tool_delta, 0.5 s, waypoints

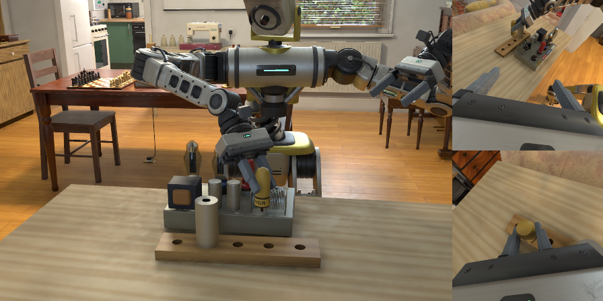R 72 382 944, 38 69 -62, -85 -1 -52, 30. L 393 247 1175, -78 56 -28, -34 0 94, 110. Camera 1355, 0 31 95, 100 1 0

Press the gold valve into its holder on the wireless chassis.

R497468415471500528471 L500500500
